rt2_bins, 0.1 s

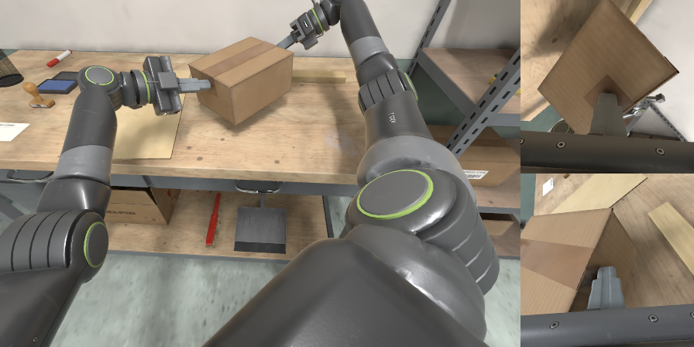R 611 -551 1040, 54 61 -59, 47 -79 -39, 0. L 599 -310 1031, -11 -96 -25, 61 -26 74, 0. Camera 115 -57 1311, 50 -44 -75, -66 -75 0

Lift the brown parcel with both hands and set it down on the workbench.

0 126 124 119 128 128 126 254 129 124 119 126 128 127 255
